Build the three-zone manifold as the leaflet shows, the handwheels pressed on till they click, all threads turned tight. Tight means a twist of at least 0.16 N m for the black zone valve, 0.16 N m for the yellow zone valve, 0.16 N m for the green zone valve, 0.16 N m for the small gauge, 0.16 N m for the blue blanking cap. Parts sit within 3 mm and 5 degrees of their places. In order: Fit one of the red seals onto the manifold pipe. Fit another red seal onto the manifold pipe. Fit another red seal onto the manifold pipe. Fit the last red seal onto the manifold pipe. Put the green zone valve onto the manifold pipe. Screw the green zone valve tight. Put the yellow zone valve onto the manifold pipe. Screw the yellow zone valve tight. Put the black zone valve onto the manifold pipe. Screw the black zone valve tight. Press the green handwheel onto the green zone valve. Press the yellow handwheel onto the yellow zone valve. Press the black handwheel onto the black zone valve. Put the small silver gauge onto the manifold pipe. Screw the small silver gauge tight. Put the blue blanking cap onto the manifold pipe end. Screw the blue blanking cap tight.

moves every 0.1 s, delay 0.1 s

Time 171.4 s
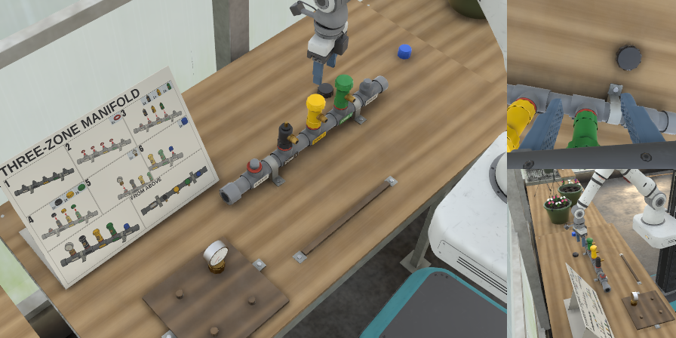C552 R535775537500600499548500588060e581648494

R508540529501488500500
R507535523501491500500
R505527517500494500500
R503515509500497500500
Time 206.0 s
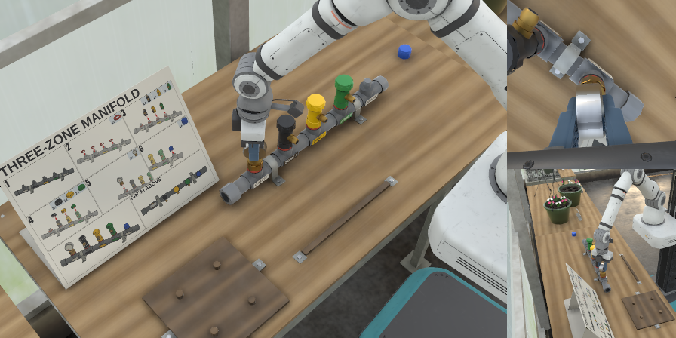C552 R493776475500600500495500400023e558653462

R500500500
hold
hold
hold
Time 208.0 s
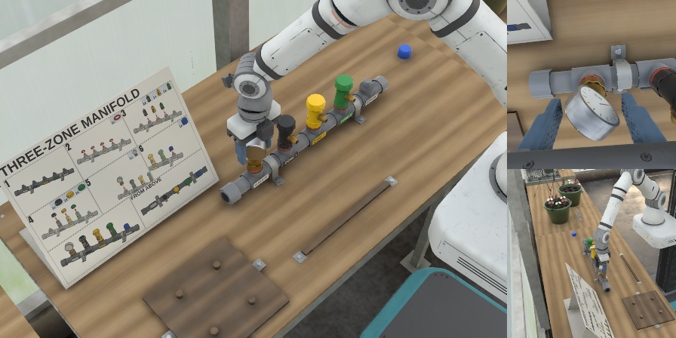C552 R493777476500600500567501574062e558653462

R500499499500448500500
R500500500500467500500
R500500500500487500500
hold
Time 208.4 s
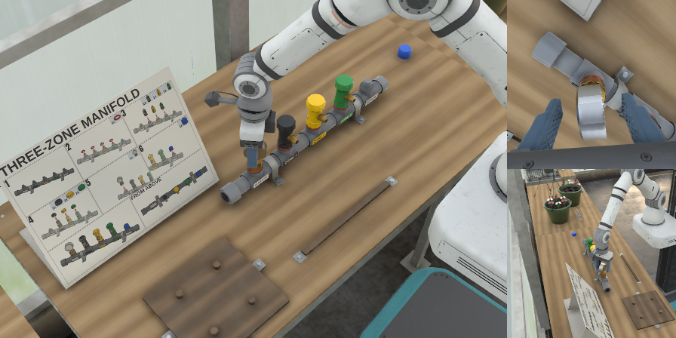C552 R493776475500600500506500600062e558653462

hold
R501500500500500500460
R501500500500500500460
R500500500500500500460
hold
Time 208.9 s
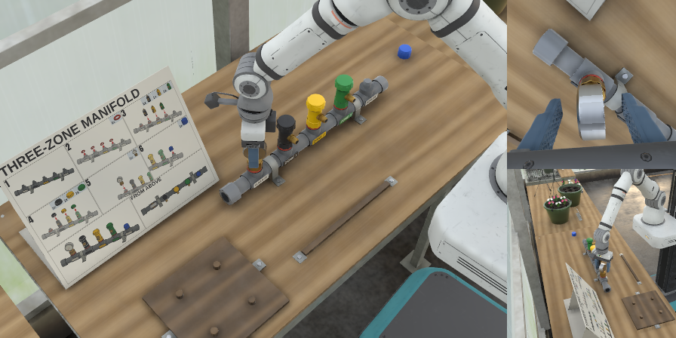C552 R493776475500600500504500600058e558653462

R500500500500500500460
R500499500500500500466
hold
hold
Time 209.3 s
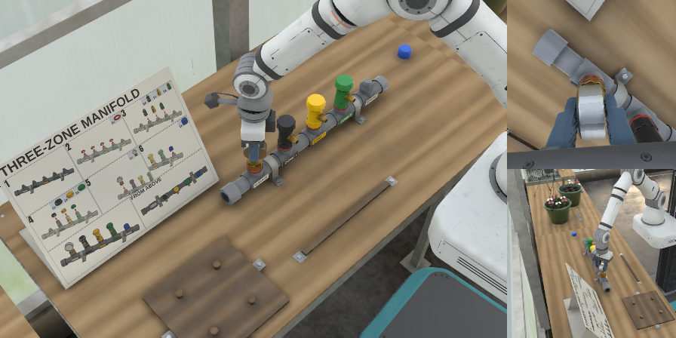C552 R493776476500600500504500600026e558653462

R500500500
hold
R500500500500504500500
R500500500500521500500
R500500500500540500500
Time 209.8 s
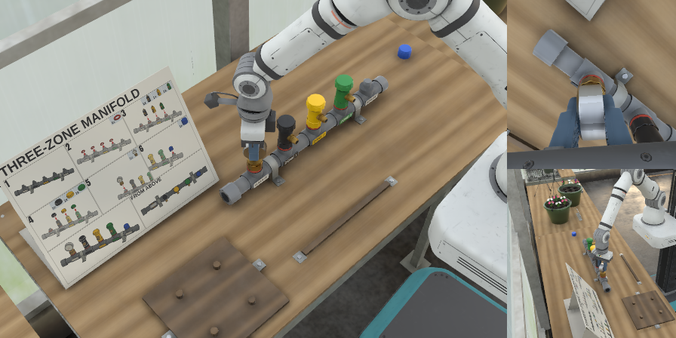C552 R493776475500600500504500600022e558653462

R500500500500551500500
R500500500501553500500
R500500500501553500500
R500500500501553500500
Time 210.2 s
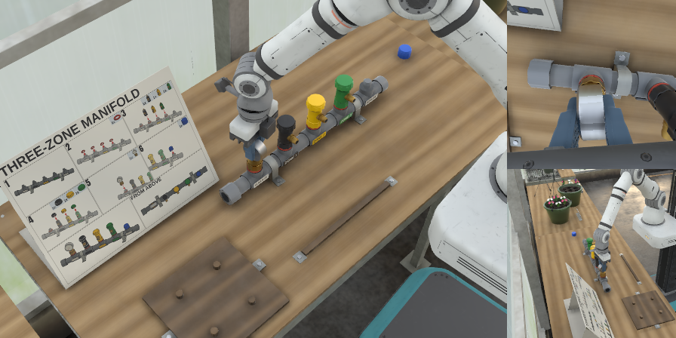C552 R493776476500600500557500582022e558653462

R500500499501553500500
R500500499501553500500
R500500499501553499500
R500500499501552499500
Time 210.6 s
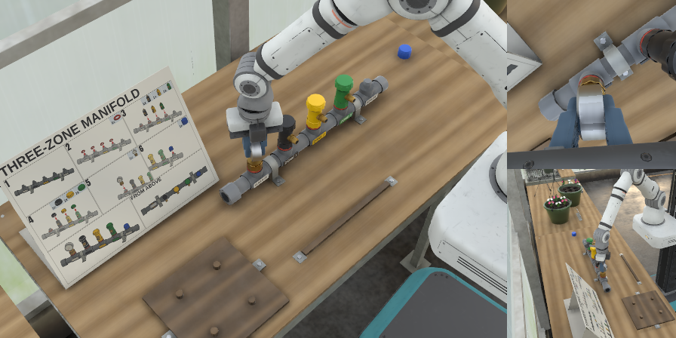C552 R493776476499600500599501511022e558653462

R499500499501547499500
R499500499501541499500
R499500499501533499500
R499500499500526499500
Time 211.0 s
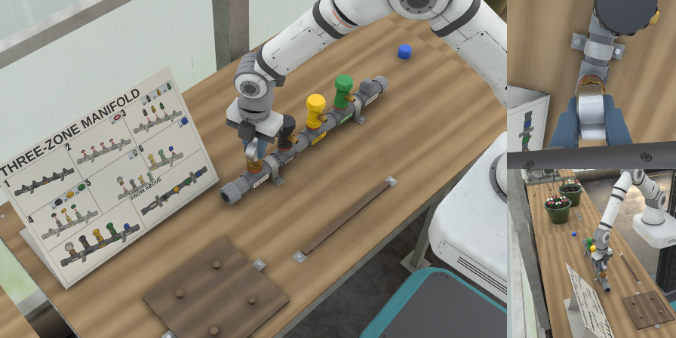C552 R493776476499600500588500453022e558653462

R499500499500519499500
R499500499500513499500
hold
hold
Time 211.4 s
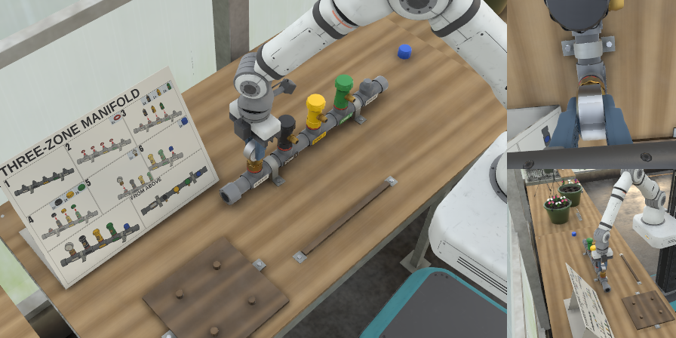C552 R493777476500600500568500427022e558653462

hold
R499500500500503500516
hold
hold
R500500500500501499500
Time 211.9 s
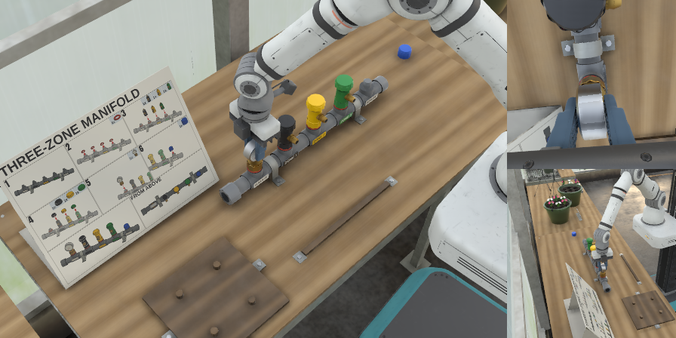C552 R493776476499600500566501425030e558653462

hold
hold
hold
hold
R500486500500500500514
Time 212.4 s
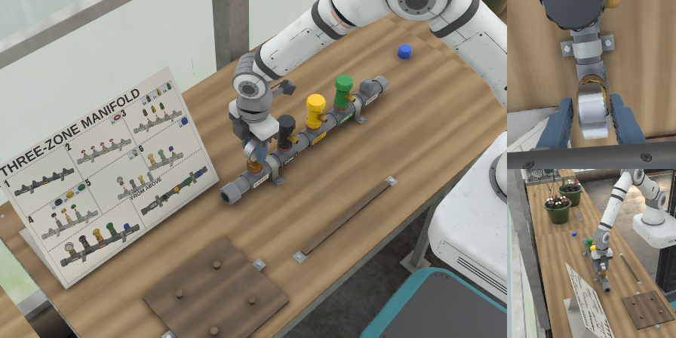C552 R493777476500600500565500424038e558653462

R502472501500499500500
R509462509500496500500
R519464519500491500500
R528476531500487500500
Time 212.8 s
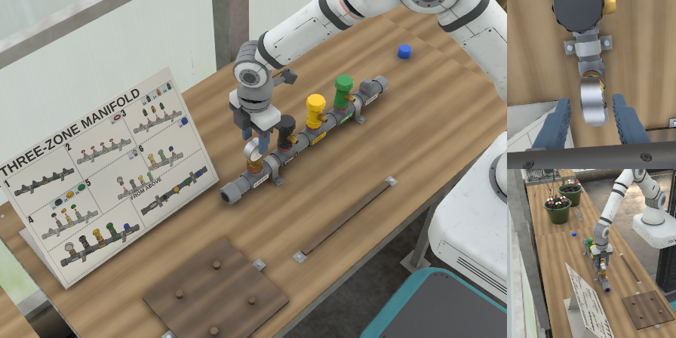C552 R494767477500600500567500426048e563648461

R536490538500484500500
R539499542500483500500
R539501542500483500500
R540500542500483499500
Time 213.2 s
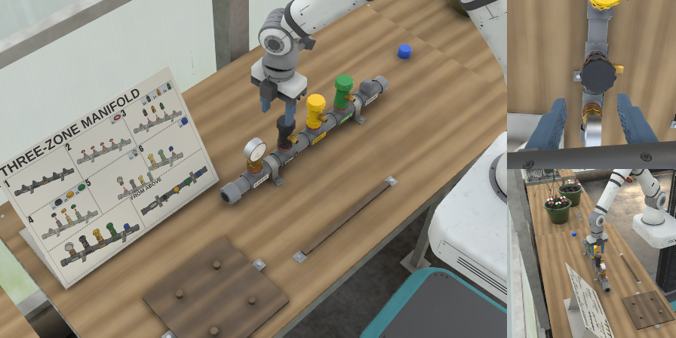C552 R508761492499600500581501441052e573641467

R540500542500483499500
R539500542500483500500
R539501542500483500500
R539501542500482500500
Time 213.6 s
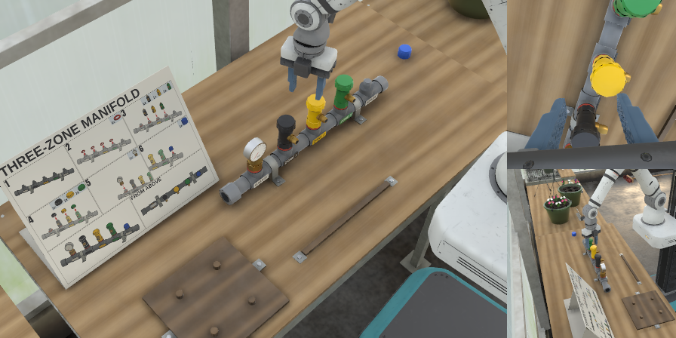C552 R524761510500600500593500463052e581638476

R539502542500482500500
R539504542500483500500
R539508542501483499500
R538513541501483499500
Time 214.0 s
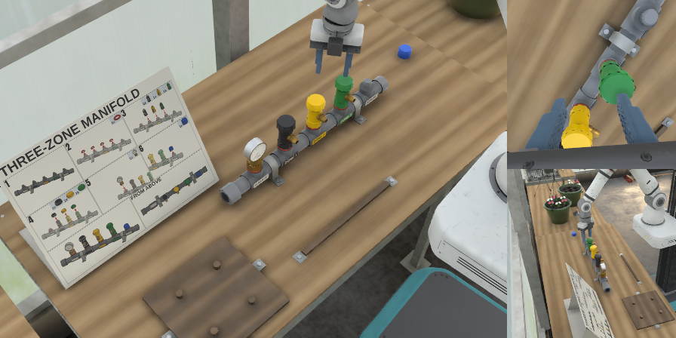C552 R539762527499600499599501487052e589638484

R537516540500483500500
R537519539500483500500
R537521539500482500500
R536523538501482500500
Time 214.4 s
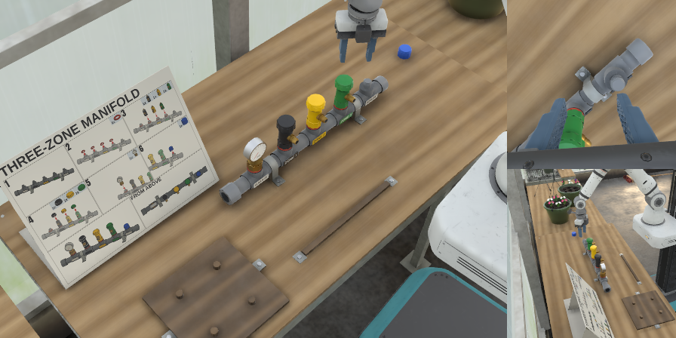C552 R553768542499600499600501508052e594641496

R535523539501483500500
R536522539500483500500
R536522539500483500500
R536522539501483500500
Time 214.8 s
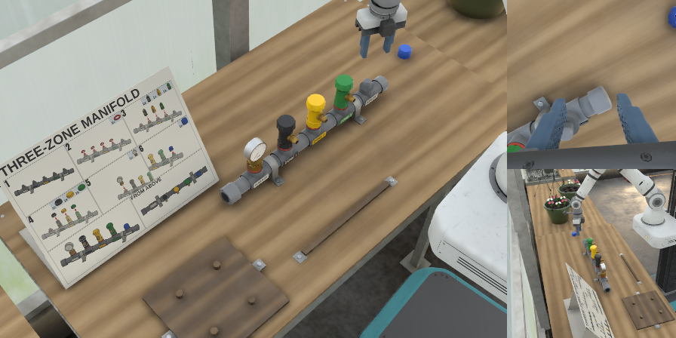C552 R569778561500600499594501535052e599649508

R536522539501482500500
R536521539501482500500
R535521537500483500500
R530518532500487500500
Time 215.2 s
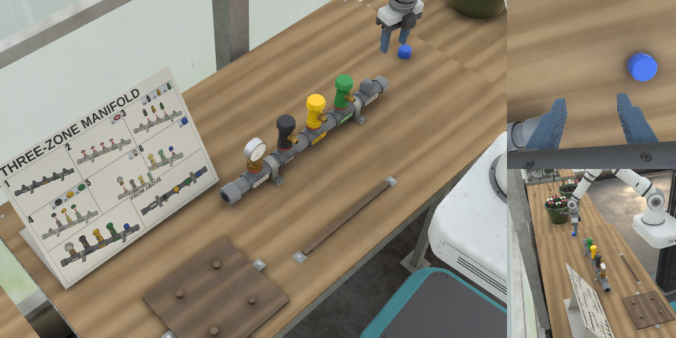C552 R584787577499600500582501558052e606659520

R524515525501491500500
R514508515501495499500
hold
hold
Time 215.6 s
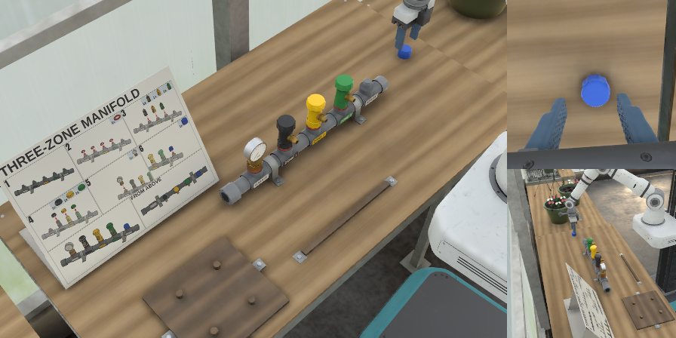C552 R594794588500600500573500569052e611667528

hold
hold
hold
R501510500
R502519500
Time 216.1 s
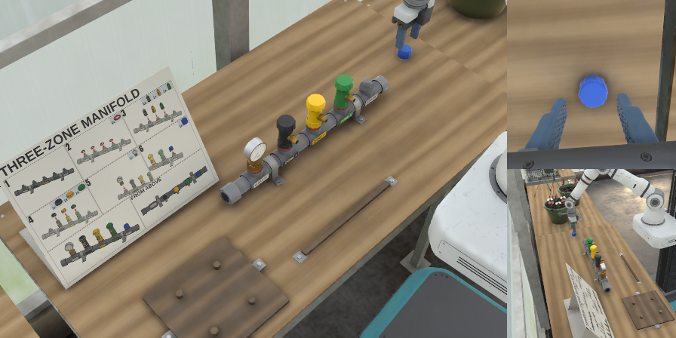C552 R594793588500600500572500569052e611667528

R502522500
R500516500
R500508500
hold
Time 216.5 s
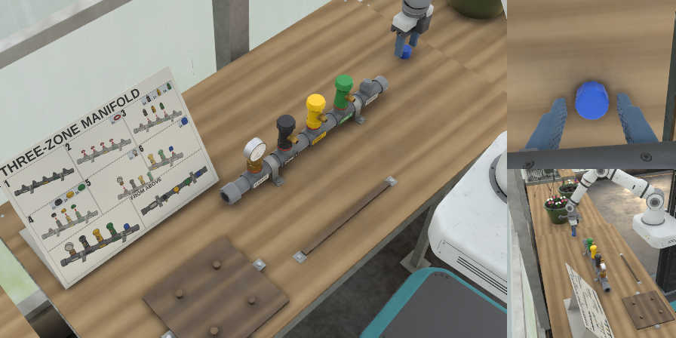C552 R595800588500600500572500569052e610672531

hold
R500500500
R500500500500500501472
hold
hold
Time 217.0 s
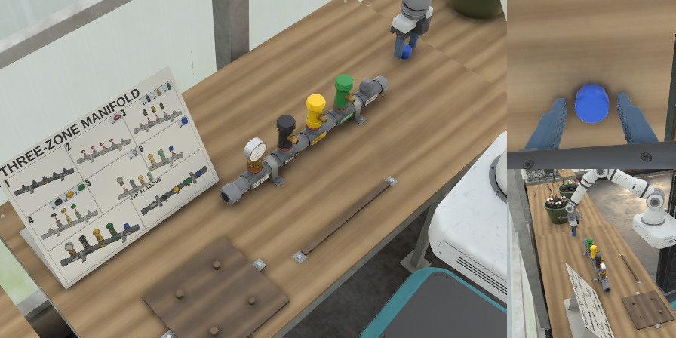C552 R595802589500600500572500569052e610672531

hold
hold
hold
hold
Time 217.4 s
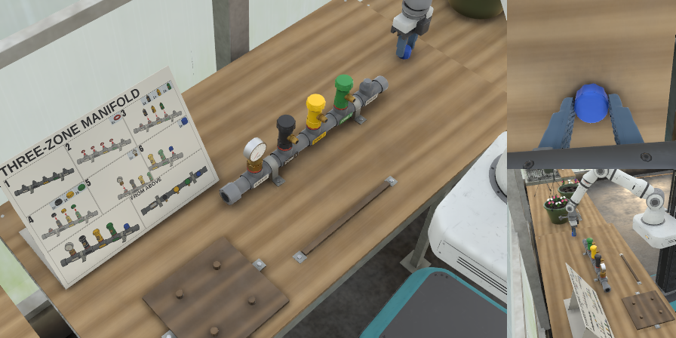C552 R595802589499600500572500569035e611672531

hold
R498487497500490500500
R495474493500477500500
R490467485500463500500
R484470477500452500500
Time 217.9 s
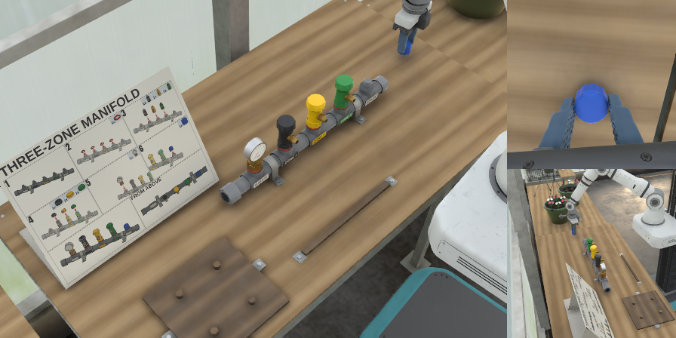C552 R593795587500600500556500583035e610668529

R480475471500446500500
R478479468500445500500
R477481467499446500500
R476482467499445500500
